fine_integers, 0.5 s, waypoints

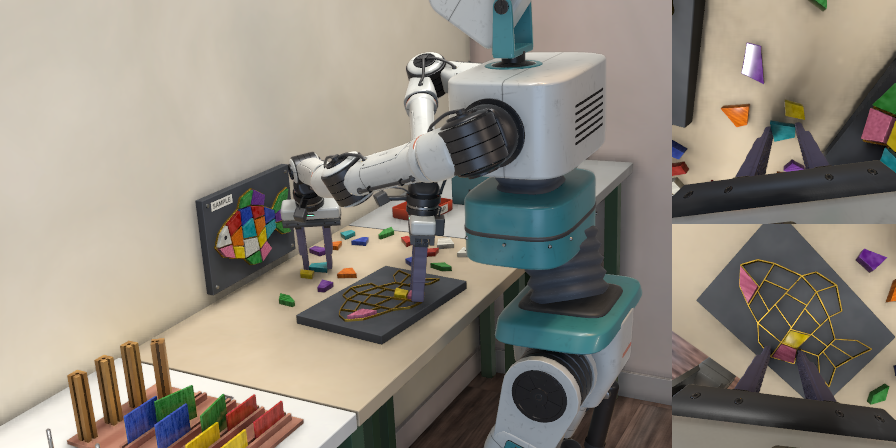R 282 7 39, 10 5 -99, 47 -88 0, 49. L 592 -109 20, 14 -27 -95, 89 45 0, 43. Base. Camera -524 1591 751, 50 -81 -30, -86 -51 -8
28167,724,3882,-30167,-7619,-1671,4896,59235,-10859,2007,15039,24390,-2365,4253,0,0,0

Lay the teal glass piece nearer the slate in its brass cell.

28433,-2403,5748,-30550,-6409,-1447,4896,56858,-9330,5991,13545,25194,-2220,3690,2,-3,-2
